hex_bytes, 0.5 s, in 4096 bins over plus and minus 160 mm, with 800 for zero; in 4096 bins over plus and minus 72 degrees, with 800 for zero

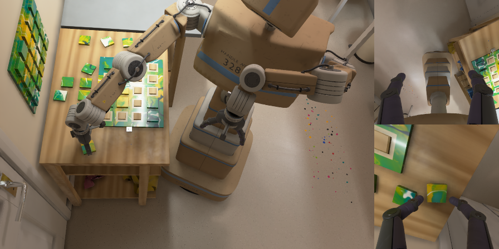R -229 1281 520, 1 100 0, 37 0 -93, 52, tips 0 -35 146, 0 34 147. L 264 1033 480, 0 100 0, -92 0 38, 126, tips 0 75 146, 0 -74 147. Base. Camera 1328, 12 89 44, 99 -14 0

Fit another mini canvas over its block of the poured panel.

8038008437FD7FD8039498008008008008008007F880B7FD800800800000800800800800800800800800800
